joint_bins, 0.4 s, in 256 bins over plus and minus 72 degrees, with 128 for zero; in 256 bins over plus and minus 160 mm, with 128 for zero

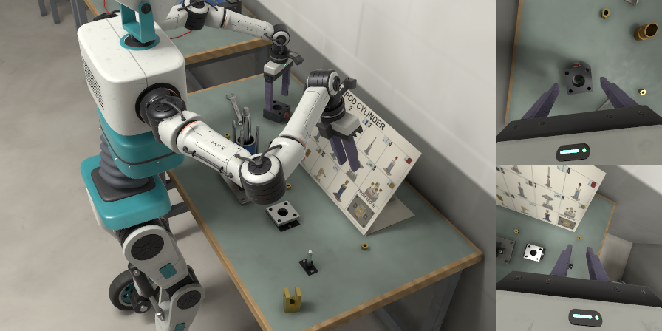R joints 99 76 -84 113 -100 92 24, 466 -407 308, 31 -13 -94, 17 -97 19, 36. L joints 83 19 -108 44 -79 72 -36, 613 220 79, -1 -1 -100, -86 -50 1, 104. Torso joints 384. Base. Camera -292 -1310 1278, 35 68 -65, 89 -45 1

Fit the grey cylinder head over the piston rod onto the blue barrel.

128 128 128 128 128 128 128 72 125 126 128 123 128 127 126 207 128 128 128 128
